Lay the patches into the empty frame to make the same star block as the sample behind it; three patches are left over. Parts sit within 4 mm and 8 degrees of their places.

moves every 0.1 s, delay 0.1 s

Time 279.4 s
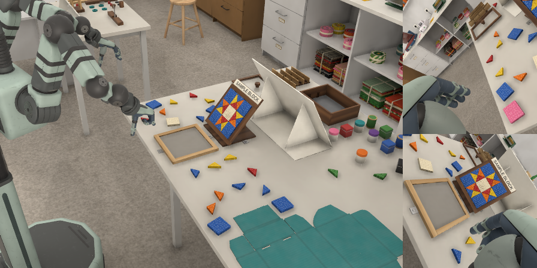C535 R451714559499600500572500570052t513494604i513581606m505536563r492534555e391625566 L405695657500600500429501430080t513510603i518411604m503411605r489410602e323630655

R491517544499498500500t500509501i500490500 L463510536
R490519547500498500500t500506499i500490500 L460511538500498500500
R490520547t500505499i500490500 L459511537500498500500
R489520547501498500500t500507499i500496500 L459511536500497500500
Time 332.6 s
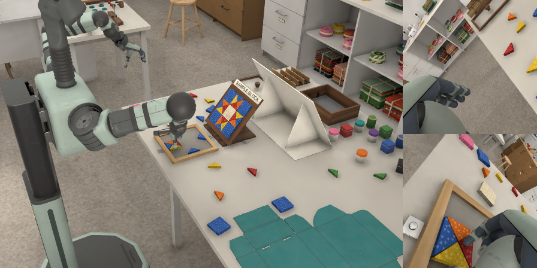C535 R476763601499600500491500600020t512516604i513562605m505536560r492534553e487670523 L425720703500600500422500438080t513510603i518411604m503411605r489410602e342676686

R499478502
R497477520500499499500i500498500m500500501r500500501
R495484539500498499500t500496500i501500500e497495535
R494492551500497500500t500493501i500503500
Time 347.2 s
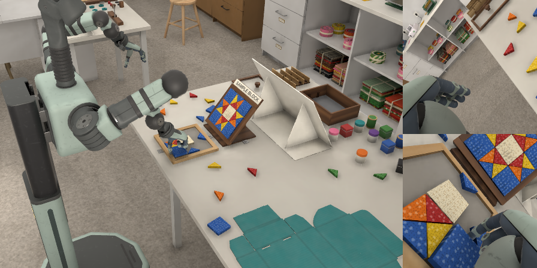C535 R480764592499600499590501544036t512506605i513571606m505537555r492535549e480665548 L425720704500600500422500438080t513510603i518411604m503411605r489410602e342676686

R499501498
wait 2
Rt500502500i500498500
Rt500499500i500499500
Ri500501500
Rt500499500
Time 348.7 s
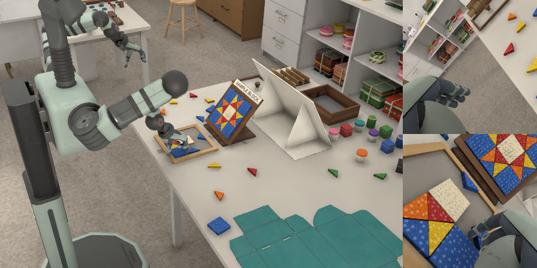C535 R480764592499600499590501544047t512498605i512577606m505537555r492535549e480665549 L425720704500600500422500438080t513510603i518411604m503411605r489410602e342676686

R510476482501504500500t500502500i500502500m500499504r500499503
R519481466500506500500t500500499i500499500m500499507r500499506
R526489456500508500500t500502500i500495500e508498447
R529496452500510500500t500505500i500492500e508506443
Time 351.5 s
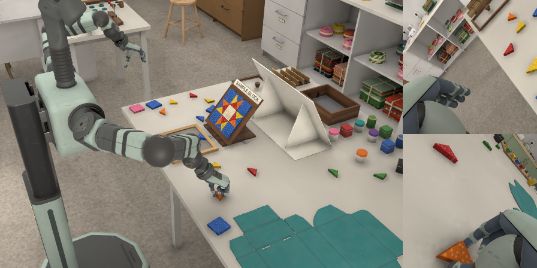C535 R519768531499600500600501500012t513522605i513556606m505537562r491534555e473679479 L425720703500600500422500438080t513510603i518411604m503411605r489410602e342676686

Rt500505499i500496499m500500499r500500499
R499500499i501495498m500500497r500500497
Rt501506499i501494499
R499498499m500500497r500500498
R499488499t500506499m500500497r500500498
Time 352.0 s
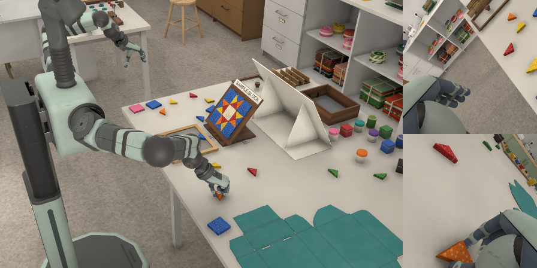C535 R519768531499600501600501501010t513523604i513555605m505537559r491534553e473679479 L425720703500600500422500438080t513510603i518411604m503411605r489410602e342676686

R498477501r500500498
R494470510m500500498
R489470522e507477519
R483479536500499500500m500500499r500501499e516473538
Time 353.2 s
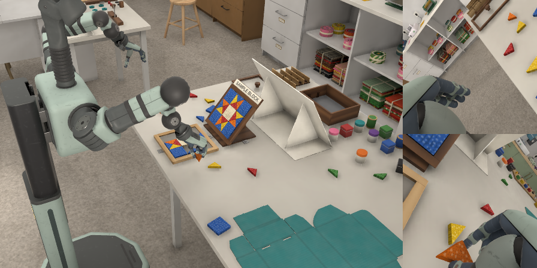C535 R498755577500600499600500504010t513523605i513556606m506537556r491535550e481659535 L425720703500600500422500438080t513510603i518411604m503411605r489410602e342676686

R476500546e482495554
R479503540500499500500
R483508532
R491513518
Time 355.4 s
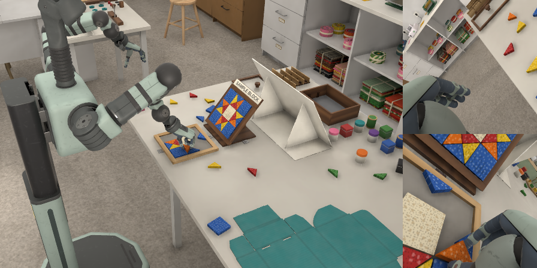C535 R489763596500600500600500506010t514523605i513555605m506537556r491535550e475664559 L425720704500600500422500438080t513510603i518411604m503411605r489410602e342676686

R500500498i500501500
Rt500499500
Rt500499500i500501500
Rt500498500i500501500
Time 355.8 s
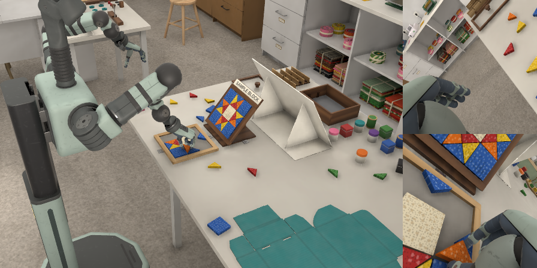C535 R489763596500600500600500506012t514522605i512557605m506537556r491535550e475664559 L425720704500600500422500438080t513510603i518411604m503411605r489410602e342676686

Rt500494500i500505500
Rt499492500i500507500m500499502r500499503
Rt498492500m500500505r500499504
Rt498494500i500502500r500499504
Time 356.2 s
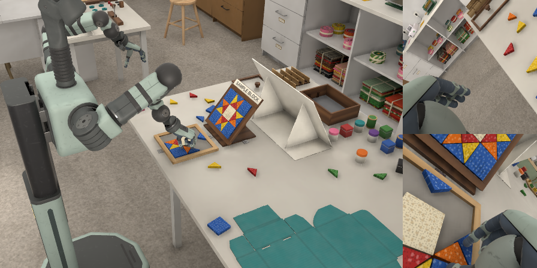C535 R489763596500600500600500506018t514518604i512561605m506536556r491534551e475664559 L425720704500600500422500438080t513510603i518411604m503411605r489410602e342676686

R499494499m500500504
R500482498m500500502r500500502
R511477493t500501500
R528482484t500503500
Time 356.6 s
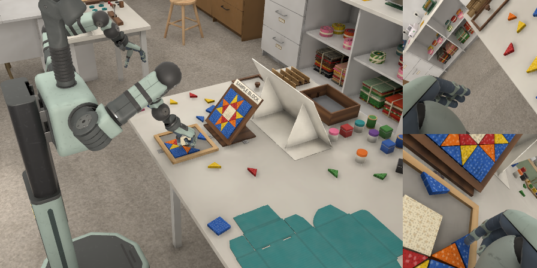C535 R489760596500600500600500506025t512512604i512563605m506536562r491533555e474661558 L425720704500600500422500438080t513510603i518411604m503411605r489410602e342676686

R542490477i500501500e516499460
R549495474t500501500e517504458
R551498474500498499500e515506458
R550498474500495499500
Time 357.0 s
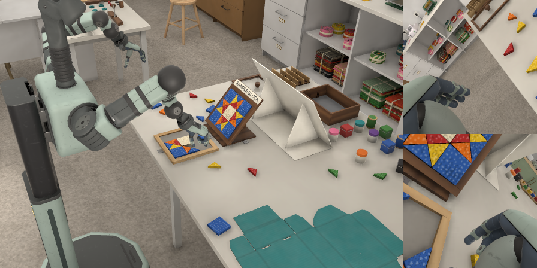C535 R504755588500600500600500506023t512515604i512564605m506536562r491534556e479659542 L425720703500600500422500438080t513510603i518411604m503411605r489410602e342676686

R548498474500487500500
R548498474500475500500
R547498474500467500500
R546499475500463500500
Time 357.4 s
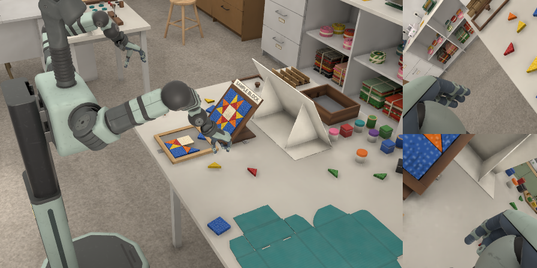C535 R525755578499600500597501526023t512514604i512564605m506536562r491534556e483662521 L425720704500600500422500438080t513510603i518411604m503411605r489410602e342676686

R544498477500464500500
R540499480500468499500
R533499483500474499500
R525499486500481500500
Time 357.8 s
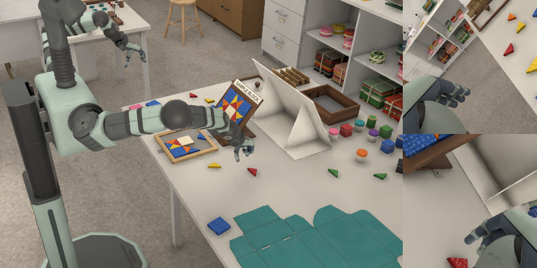C535 R544754568499600500572501569023t512514604i512564605m506536562r491534556e484669508 L425720703500600500422500438080t513510603i518411604m503411605r489410602e342676686

R515498491500489500500
R506499496
R500499499
hold
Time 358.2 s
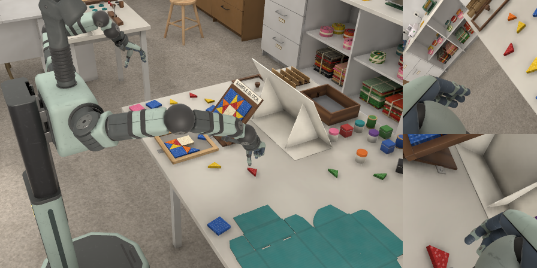C535 R552754564499600500558501581023t512514604i512564605m506536562r491534556e486672509 L425720703500600500422500438080t513510603i518411604m503411605r489410602e342676686

hold
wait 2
R499500500
hold
hold
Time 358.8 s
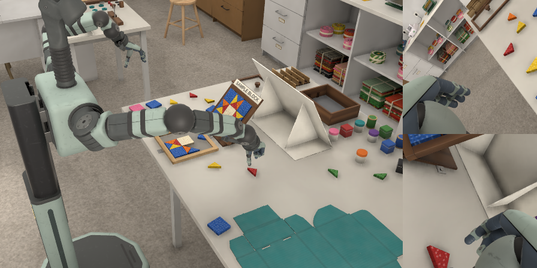C535 R551754564499600500558501581023t512514604i512564605m506536562r491534556e486672509 L425720703500600500422500438080t513510603i518411604m503411605r489410602e342676686

hold
R500508501
R502517502
R502523503
R502524503t500502500i500498500
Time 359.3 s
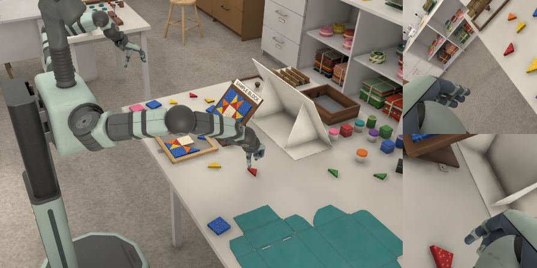C535 R552758564499600500558501581023t512514604i512564605m506536562r491534556e487675511 L425720703500600500422500438080t513510603i518411604m503411605r489410602e342676686

R500521501t500505500i500495500
R499516499t500508500i500492500
R499508499t500510500i500490500
R499503499t501504499i501496499r500500499
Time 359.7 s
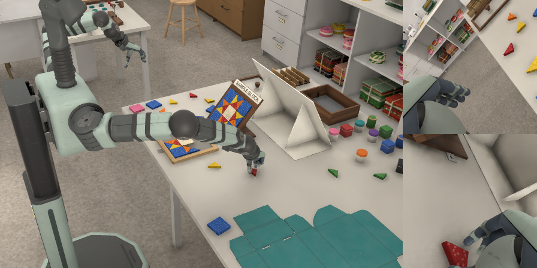C535 R553767565499600500558501581016t512519605i512560605m506536562r491534556e489680513 L425720703500600500422500438080t513510603i518411604m503411605r489410602e342676686

Rt500499500i500499500r501500500
Rt500503499i500496499r500500499
Rt500505499i500494499m500500498r500500498
Rm500500497
Rr500500497
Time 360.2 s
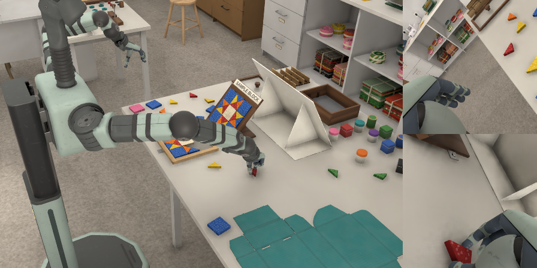C535 R553768565499600500558501581010t512523604i513554605m506536560r492534553e489681513 L425720703500600500422500438080t513510603i518411604m503411605r489410602e342676686

Rm500500497
hold
R499499499t501505499m500500498r500501498
Ri501495499m500500498
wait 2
R499486499501502500500
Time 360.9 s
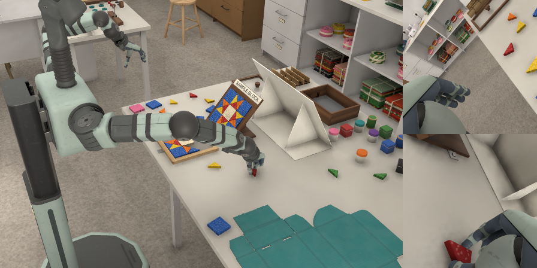C535 R553768565499600500558501581010t513523604i513554605m506537556r492535550e489681513 L425720703500600500422500438080t513510603i518411604m503411605r489410602e342676686

R497473498501505500500
R489467495500514500500e491476485
R480471492500524500500e488475480
R473480489500532500500e488478482
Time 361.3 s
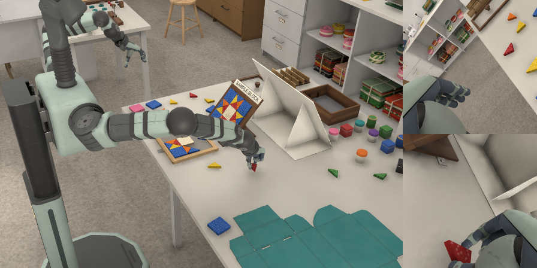C535 R550758564499600500570500572010t513523604i513554605m506537556r492535550e485672506 L425720703500600500422500438080t513510603i518411604m503411605r489410602e342676686

R469491487500536500500e491483490
R468497487500535500500e494487499
R471498488499530499500e497489506
R482499492499518499500
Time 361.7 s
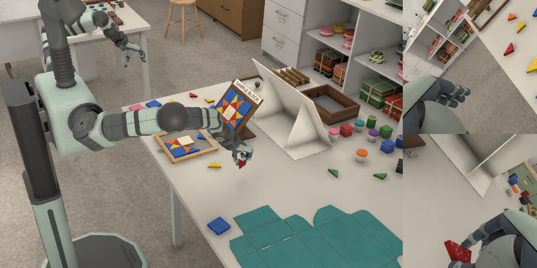C535 R537754559500600501596500529010t513523604i513554605m506537556r492535550e481665504 L425720703500600500422500438080t513510603i518411604m503411605r489410602e342676686

R493499497500507500500
hold
R499500499
hold
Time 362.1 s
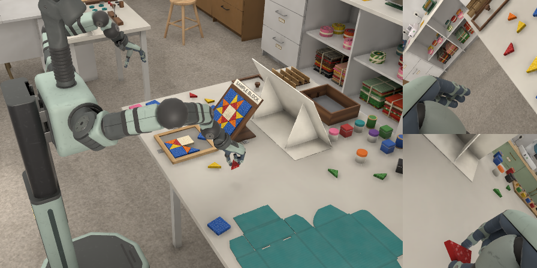C535 R534754558500600501598499518010t513523604i513554605m506537556r492535550e481665504 L425720703500600500422500438080t513510603i518411604m503411605r489410602e342676686

B501506498
B502515496
B504527493
B506537491
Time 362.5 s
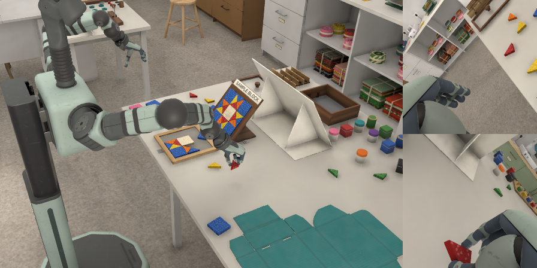C535 R533754559500600501598500518010t513523604i513554605m506537556r492535550e479665509 L425719706500600500421500438080t513510603i518411604m503411605r489410602e341676692

B507546488
B508553486
B510558484
B510561484
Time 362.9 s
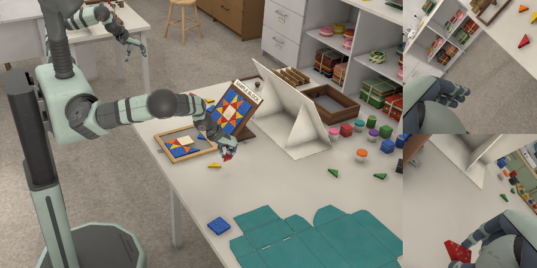C535 R527754572500600500599500515010t513523604i513554605m506537556r492535550e472665521 L423720722500600500419500441080t513510603i518411604m503411605r489410602e339676707

B510563483
B510563483
B510560484
B509555486
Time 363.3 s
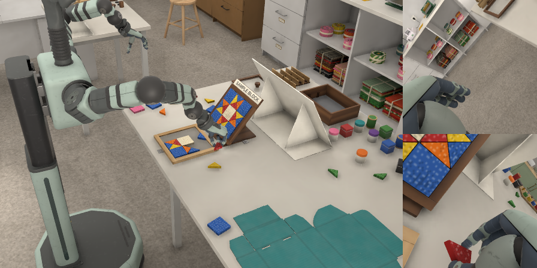C535 R518754590500600500600500510010t513523604i513554605m506537556r492535550e461665541 L423720744500600500416500445080t513510603i518411604m503411605r489410602e338676734

B508548487
B506539489
B505530492
B503520495
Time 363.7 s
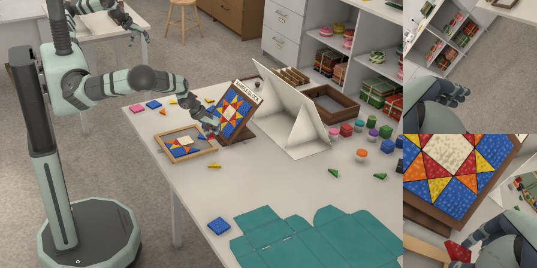C535 R512754605500600500600500506010t513523604i513554605m506537556r492535550e453665558 L423720763500600499414500448080t513510603i518411604m503411605r489410602e338676756

hold
hold
hold
hold
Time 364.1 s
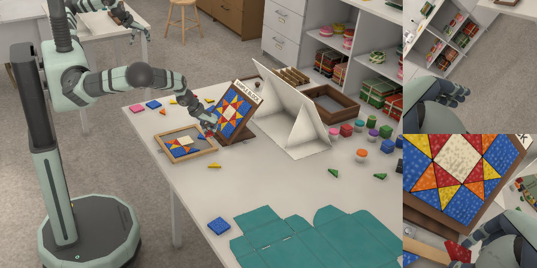C535 R511754608500600500600500505010t513523604i513554605m506537556r492535550e451665562 L423720767500600500414500449080t513510603i518411604m503411605r489410602e338676761

hold
hold
hold
hold
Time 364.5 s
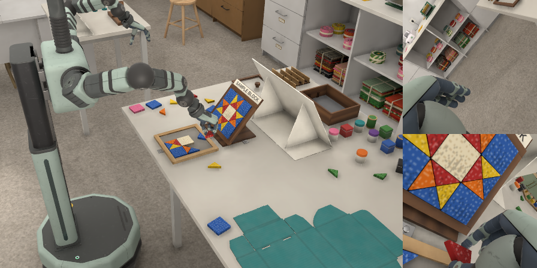C535 R511754608500600500600500505010t513523604i513554605m506537556r492535550e452665562 L423720767500600500414500449080t513510603i518411604m503411605r489410602e338676761

hold
R488500496500512500500
R476501493500524500500
R470501493500532500500
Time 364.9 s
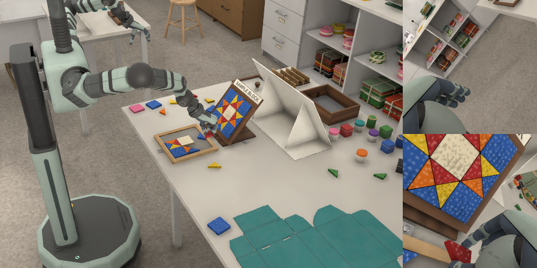C535 R509754607500600500600500499010t513523604i513554605m506537556r492535550e452664563 L423720767500600500414500449080t513510603i518411604m503411605r489410602e338676761

R469502493499536500500
R468505492499537501500e508493545
R470509492499534501500e505492547
R480515494499523501500e504497539
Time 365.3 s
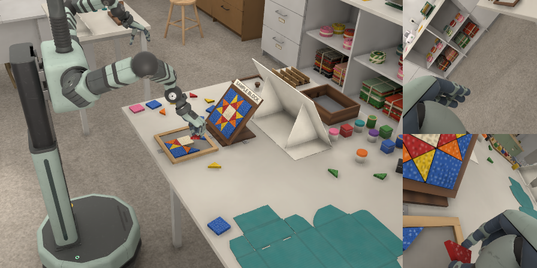C535 R497755604500600499587500451010t513523604i513554605m506537556r492535550e455660577 L423720767500600500414500449080t513510603i518411604m503411605r489410602e338676761

R491518497500510500500e505506524
R498513498500503500500
R500505498
hold
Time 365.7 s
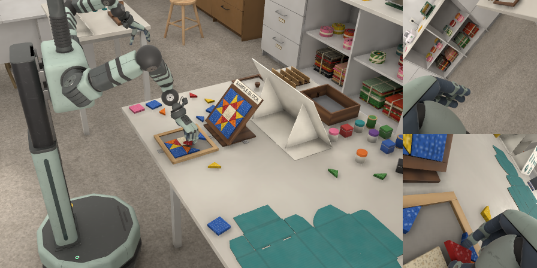C535 R492761603500600499575499434010t513523604i513554605m506537556r492535550e456661588 L423720767500600500414500449080t513510603i518411604m503411605r489410602e338676761

hold
R499501500
R499502500
R499503500
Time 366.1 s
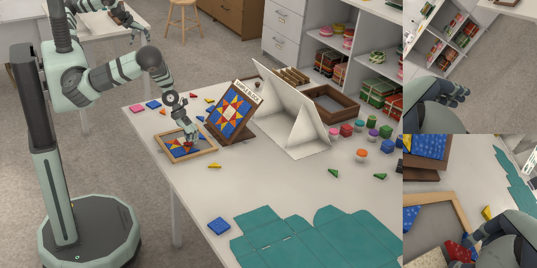C535 R492762603499600498575499434010t513523604i513554605m506537556r492535550e456661588 L423720767500600500414500449080t513510603i518411604m503411605r489410602e338676761

R499504499t500504499i500496499
R498503499t500501500i500499500
R497501498t500499500i500501500
hold
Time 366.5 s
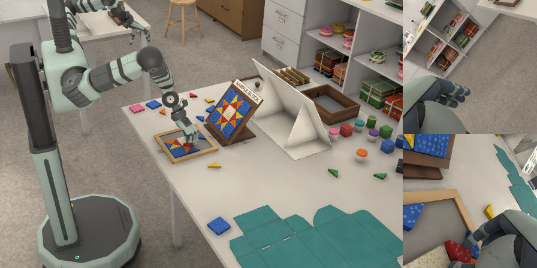C535 R491763603499600498575499434010t513523604i513554605m506537556r492535550e457662589 L423720767500600500414500449080t513510603i518411604m503411605r489410602e338676761

R498501499t500499500i500501500
R499501499t500498500
Rt500496500i500503500
Rt500492500i500506500m500500502r500500502
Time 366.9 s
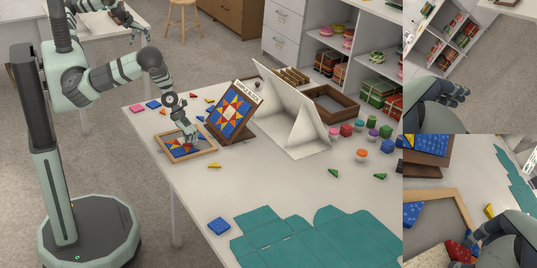C535 R491763603499600498575499434012t513522604i513556605m506537556r492535550e457662589 L423720767500600500414500449080t513510603i518411604m503411605r489410602e338676761

Rt500491501i500506500m500500504r500499503
Rt500491501m500500505r500499504
R499498499t500492501
R499488499501501500500m499500502r500500502
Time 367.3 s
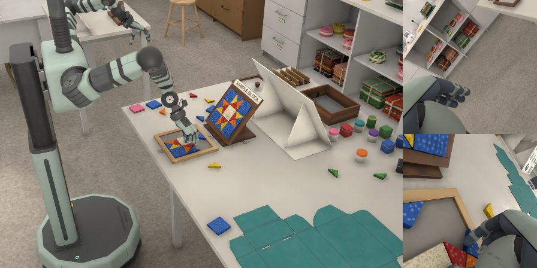C535 R491763603499600499575499434020t513516604i513562605m506536560r492534553e457662589 L423720767500600500414500449080t513510603i518411604m503411605r489410602e338676761

R502477496501504500500t500499500
R512478484500516500500t500504500m500500501r500500501e494489498
R523486470500528500500t500504500i500501500e498496504
R531493462501532500500e503505504
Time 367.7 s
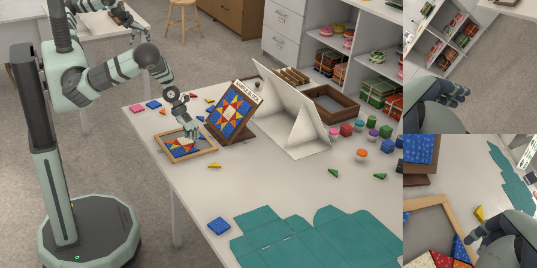C535 R493756600499600499568500426025t513512605i513563605m505536562r492534555e455658587 L423720767500600500414500449080t513510603i518411604m503411605r489410602e338676761

R534496460501529500500e505509506
R532499460500518500500e505510502
R529498464
R522498471
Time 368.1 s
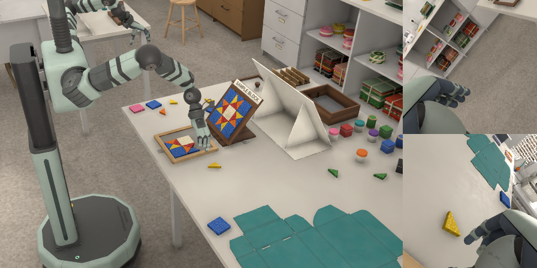C535 R507754585499600501534501406023t513515605i513563605m505536562r492534555e456661589 L423720767500600500414500449080t513510603i518411604m503411605r489410602e338676761

R515498479
R508499489
hold
hold
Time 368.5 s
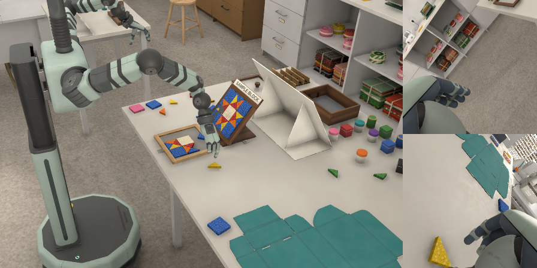C535 R514754575499600500534501406022t513515605i513563605m505536562r492534555e457663586 L423720767500600500414500449080t513510603i518411604m503411605r489410602e338676761

hold
hold
hold
R500508497
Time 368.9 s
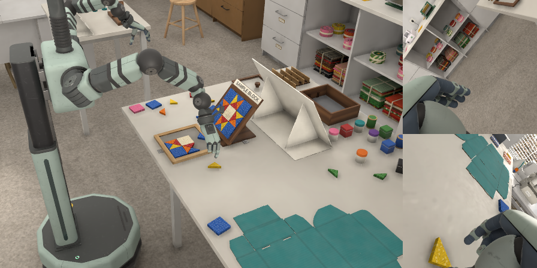C535 R514754576499600500534500406022t513515605i513563605m505536562r492534555e457663586 L423720767500600500414500449080t513510603i518411604m503411605r489410602e338676761

R500517495
R500523494
R501524495t500503500i500498500
R500522497t500506500i500494500
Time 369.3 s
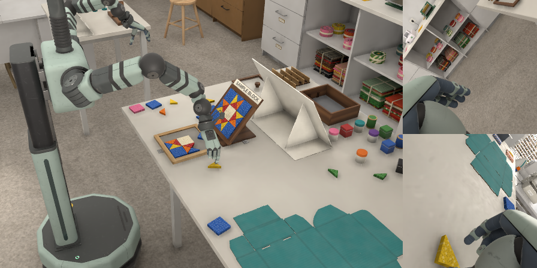C535 R515761574499600500534500406022t513515605i513563605m505536562r492534555e459667586 L423720767500600500414500449080t513510603i518411604m503411605r489410602e338676761

R499517499t500509500i500491500
R499509500501500499500t500506500i500495500
R499503500t500506500i500494500
Rt500502499i500497499
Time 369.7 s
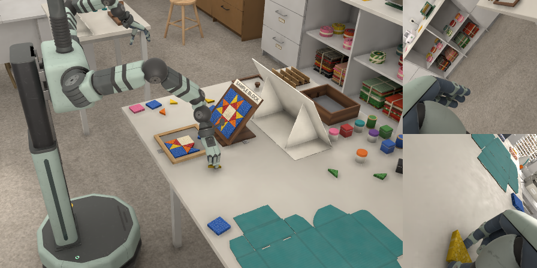C535 R515767574500600501534501406011t513522605i513556606m505536562r492534555e461672586 L423720767500600500414500449080t513510603i518411604m503411605r489410602e338676761

Rt500504499i501495499m500500499r500500499
Rm500500497r500500498
Rt500506499i501494499r500500497
R500498499m500500497
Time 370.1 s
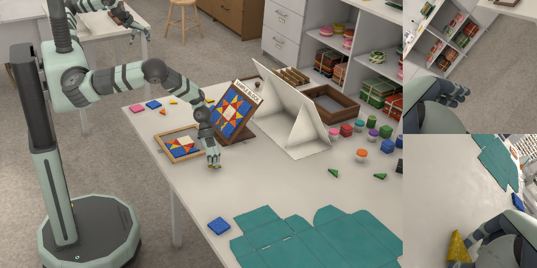C535 R515767574500600501534501406010t513523605i513555606m506536560r492534553e461672586 L423720767500600500414500449080t513510603i518411604m503411605r489410602e338676761

R499488499500498500500i500495499r500501498
R499477500500494500500
R496471504500485500500
R492471508500476499500
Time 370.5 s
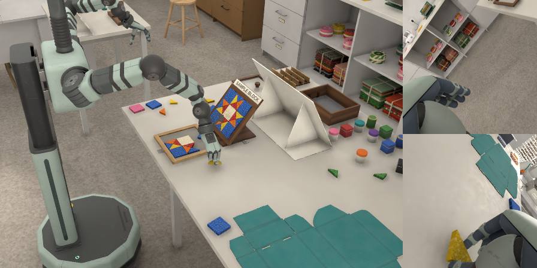C535 R514760575500600501544501410010t513523605i513555606m506537558r492535551e458665584 L423720767500600500414500449080t513510603i518411604m503411605r489410602e338676761

R489481512500469499500
R488492515500466500500
R489498516500465500500
R490499516500464500500
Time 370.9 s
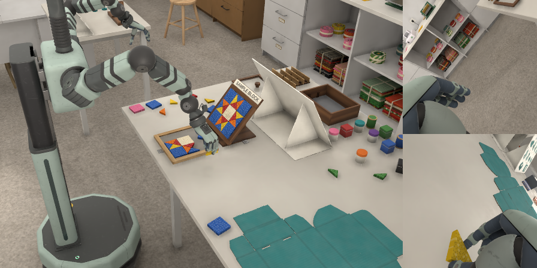C535 R510755581500600501581501441010t513523605i513555606m506537558r492535551e451655575 L423720767500600500414500449080t513510603i518411604m503411605r489410602e338676761

R489500515500464500500e486495469
R488499514500465500500
R489499513501465500500i501494499m500500499r500500499
R489499514501465500500i501494498
